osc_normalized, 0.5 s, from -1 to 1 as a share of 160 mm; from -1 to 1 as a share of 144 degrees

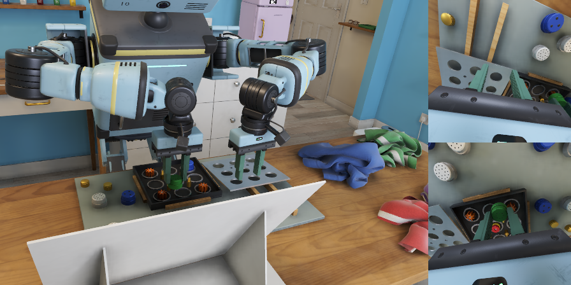R 497 -52 80, 0 -1 -100, 1 -100 1, 31. L 539 129 85, 0 0 -100, 10 -99 0, 46. Base. Camera 1213 -309 557, -80 40 -44, 41 91 8

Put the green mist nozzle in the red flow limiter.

[-0.391, 0.155, -0.080, 0.000, 0.000, 0.000, 0.64, 0.581, -0.364, -0.073, -0.002, -0.001, -0.034, 0.17, 0.000, 0.000, 0.000]
